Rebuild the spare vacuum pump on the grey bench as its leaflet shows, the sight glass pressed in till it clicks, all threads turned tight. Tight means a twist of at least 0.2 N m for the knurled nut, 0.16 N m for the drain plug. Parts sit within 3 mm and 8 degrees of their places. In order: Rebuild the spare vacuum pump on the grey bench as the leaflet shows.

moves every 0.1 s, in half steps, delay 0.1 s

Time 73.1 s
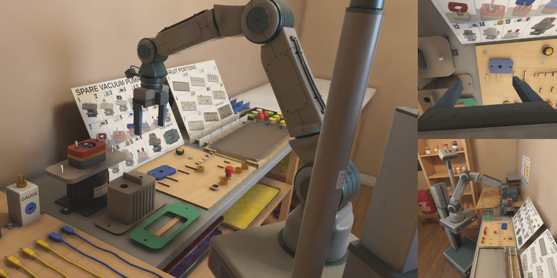C521 R469603521500600499550501586100e535513472

R576538576
R576538576
R576538576
R575538575
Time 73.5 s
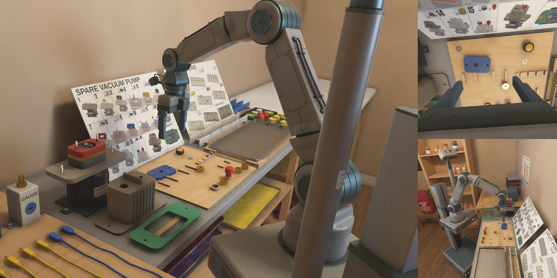C521 R482610535500600499550501586100e539514478

R575542575
R573544574
R570544570
R564542565
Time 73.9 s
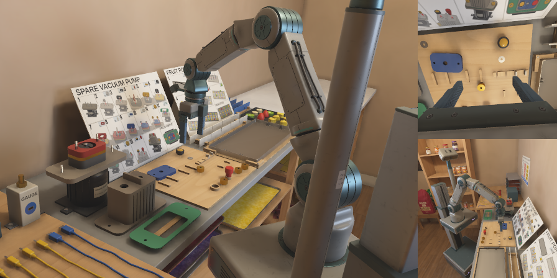C521 R499619552500600499550501586100e543520490

R554540553
R544538542
R529532528
R516526517
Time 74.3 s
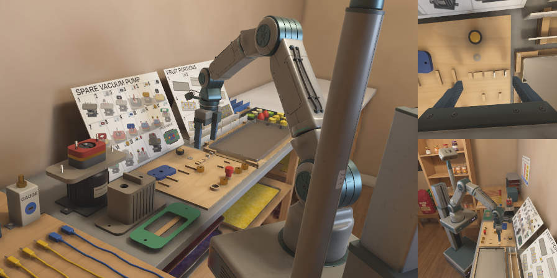C521 R510628563500600499550501586100e546524497

R507514508
hold
hold
hold
